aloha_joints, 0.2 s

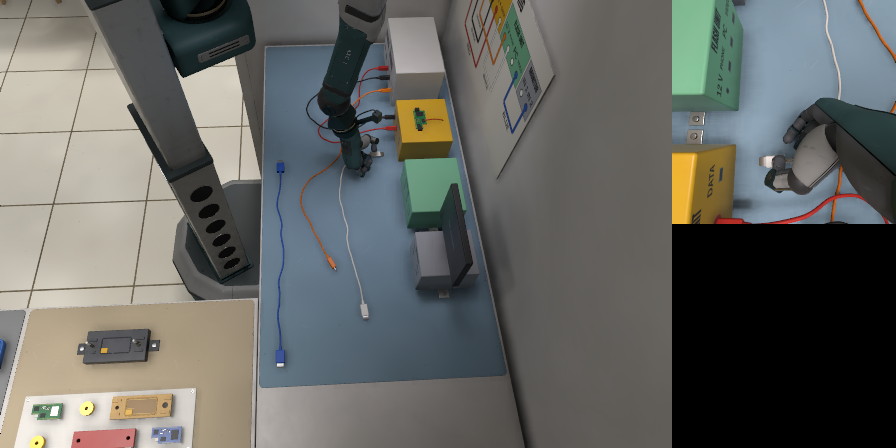R joints 51 72 121 -32 108, 329 -291 14, 73 1 -69, -61 -45 -65, 12, tips 17 25 107, 19 61 104, 6 44 70. Torso joints 848. Base. Camera -171 -873 1076, 26 39 -88, 85 -53 1
[0.895, 1.255, 2.106, -0.563, 1.891, 0.12, 0.017, 0.025, 0.107, 0.019, 0.061, 0.104, 0.006, 0.044, 0.070, 0.848, 0.000, 0.000, 0.000]

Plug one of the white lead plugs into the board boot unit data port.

[0.883, 1.239, 2.166, -0.677, 1.818, 0.23, 0.017, 0.026, 0.107, 0.015, 0.083, 0.110, 0.006, 0.044, 0.071, 0.847, 0.000, 0.000, 0.000]
